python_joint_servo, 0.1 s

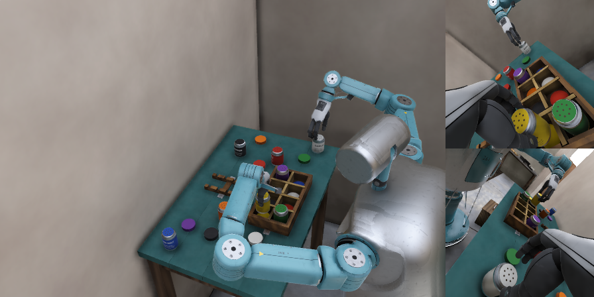R joints 105 75 -77 82 124 -93 -72, 485 -414 946, 0 0 -100, 11 99 0, 56, tips 15 11 125, 21 82 125, 4 83 125. L joints 117 38 -88 112 99 -58 6, 485 43 965, 0 0 -100, -35 94 0, 43, tips 15 -17 124, 21 -76 125, 3 -74 125. Torso joints 178. Base. Camera -55 914 2004, 49 -61 -62, -82 -57 -8
right.servo_j([1.825, 1.305, -1.345, 1.428, 2.168, -1.615, -1.256])
right.gripper.move(0.056)
right.move_thumb(0.015, 0.011, 0.125)
right.move_index(0.021, 0.082, 0.125)
right.move_middle(0.004, 0.083, 0.125)
left.servo_j([2.034, 0.668, -1.536, 1.947, 1.728, -1.014, 0.097])
left.gripper.move(0.043)
left.move_thumb(0.015, -0.017, 0.124)
left.move_index(0.021, -0.076, 0.125)
left.move_middle(0.003, -0.074, 0.125)
torso.move(0.178)
base.move(0.000, 0.000, 0.000)

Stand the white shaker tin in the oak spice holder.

right.servo_j([1.813, 1.305, -1.348, 1.428, 2.167, -1.604, -1.264])
left.servo_j([2.028, 0.664, -1.543, 1.946, 1.719, -1.014, 0.099])
left.gripper.move(0.029)
left.move_thumb(0.016, -0.030, 0.122)
left.move_index(0.021, -0.067, 0.124)
left.move_middle(0.004, -0.070, 0.124)
